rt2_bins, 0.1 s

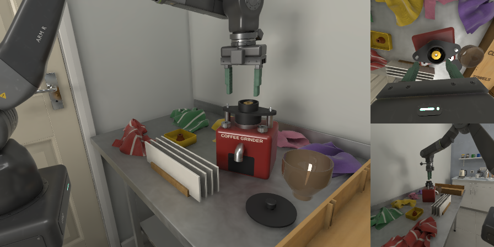R 678 -19 245, 1 0 -100, 55 -84 0, 69. Base. Camera 306 -564 396, 31 88 -35, 93 -36 -7

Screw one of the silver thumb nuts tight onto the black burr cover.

0 118 130 122 128 128 114 175 128 128 128
